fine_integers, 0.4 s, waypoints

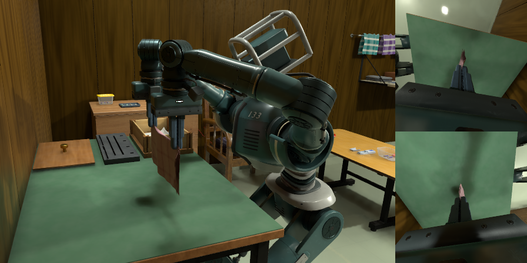R 443 19 228, 0 0 -100, -100 0 0, 2. L 434 233 226, -1 -1 -100, 100 0 -1, 2. Base. Camera 648 946 458, -34 -90 -26, -94 35 2
44296,1858,22777,22235,-22156,1,214,43356,23337,22583,22198,22182,-201,217,0,0,0

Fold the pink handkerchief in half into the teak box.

44006,1664,23071,22223,-22145,-8,425,43063,23047,22883,22198,22185,-215,500,0,-14,-1
